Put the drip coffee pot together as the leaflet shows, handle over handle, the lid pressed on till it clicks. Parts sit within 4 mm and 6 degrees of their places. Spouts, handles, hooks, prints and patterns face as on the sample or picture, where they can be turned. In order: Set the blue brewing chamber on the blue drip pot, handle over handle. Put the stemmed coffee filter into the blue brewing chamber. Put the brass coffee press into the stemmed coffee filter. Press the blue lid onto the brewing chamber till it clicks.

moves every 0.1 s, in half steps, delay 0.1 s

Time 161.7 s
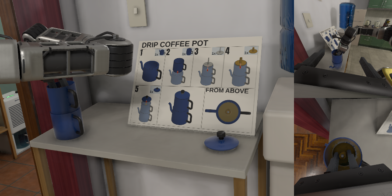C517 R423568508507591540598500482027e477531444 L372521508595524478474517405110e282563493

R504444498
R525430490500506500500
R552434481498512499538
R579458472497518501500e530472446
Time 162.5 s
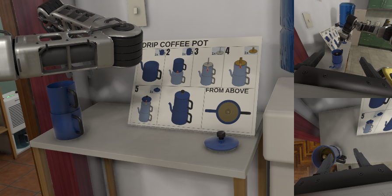C517 R448554498515592537593500463065e486524423 L372521508595524478474517405110e282563492

R600528459497524501500
R600530459500522500500
R598534461500522500500
R598536461498522499500
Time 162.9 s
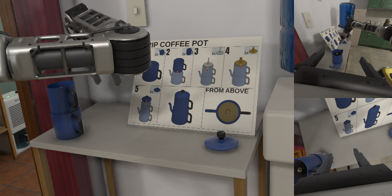C517 R470561489520592533585500447065e488523405 L372521508595524478474517405110e282563492

R597534460498524499500
R597534460499524502500
R597536460499522502500
R596536461500522500500
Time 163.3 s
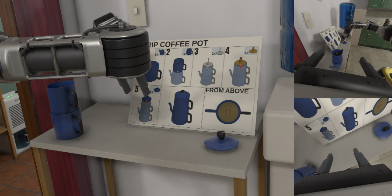C517 R488567482524593529576500435065e488521395 L372521508595524478474517405110e282563492

R596536461500522500500
R595536459500522500500
R595536459500522500500
R597534460500522500500e498504492
